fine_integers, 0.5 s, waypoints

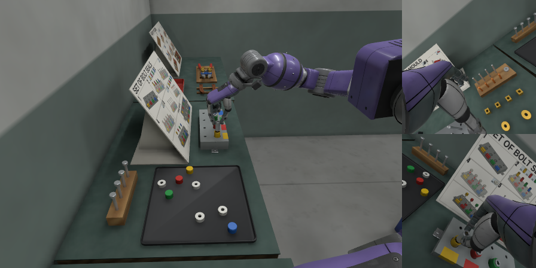R 472 -412 97, 3 0 -100, 100 2 3, 4, tips 15 32 124, 17 57 126, 6 45 63, -10 43 55. L 430 238 232, 0 0 -100, -100 0 0, 96, tips 15 12 123, 21 -106 124, 4 -106 125, -13 -107 122. Base. Camera 528 326 516, 0 -84 -54, -100 1 -1
47199,-41228,9719,21878,22253,252,424,1533,3203,12422,1680,5741,12605,624,4513,6300,-984,4324,5547,42965,23804,23232,22219,-22205,-3,9600,1508,1200,12308,2106,-10572,12421,399,-10627,12528,-1252,-10684,12157,0,0,0

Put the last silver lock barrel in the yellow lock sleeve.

47260,-41343,7724,21792,22153,431,0,1798,4397,12118,1789,4614,12230,623,4516,6294,-983,4332,5550,42976,23799,23252,22221,-22206,-3,9600,1508,1200,12308,2106,-10572,12421,399,-10627,12528,-1252,-10684,12157,-3,-9,1
